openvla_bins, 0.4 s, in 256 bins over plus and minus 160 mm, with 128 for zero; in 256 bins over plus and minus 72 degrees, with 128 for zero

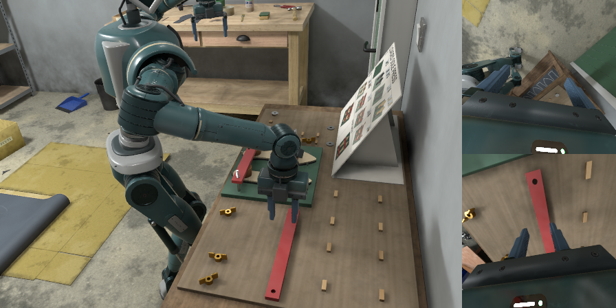R 127 149 973, 7 85 52, 95 9 -28, 42. L -82 -476 1615, 7 84 53, 97 -18 15, 110. Base. Camera 730, -8 -85 -53

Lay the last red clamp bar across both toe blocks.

134 141 125 129 128 127 98 128 128 128 128 128 128 255 128 128 128
